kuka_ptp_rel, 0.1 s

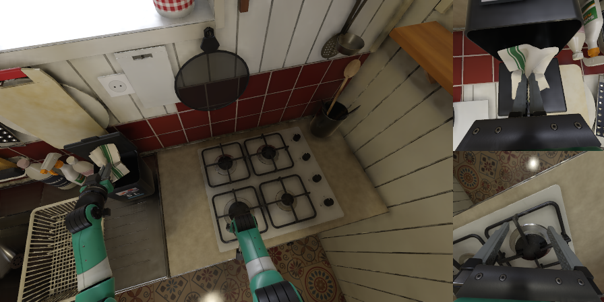R joints -28 37 18 0 -54 28, 335 -23 73, 0 0 -100, 0 100 0, 80. L joints 38 8 88 9 -37 -10, 420 501 270, 73 45 -52, -53 85 0, 3. Torso joints 566. Base. Camera 261 15 924, 44 11 -89, 23 -97 0

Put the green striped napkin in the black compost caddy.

R: PTP_REL {A1 0.01, A2 0.05, A3 -0.10, A4 0.00, A5 0.05, A6 -0.01}
L: PTP_REL {A1 0.03, A2 2.07, A3 -4.70, A4 0.30, A5 -0.05, A6 -0.38}
L: GRIP(0.0)
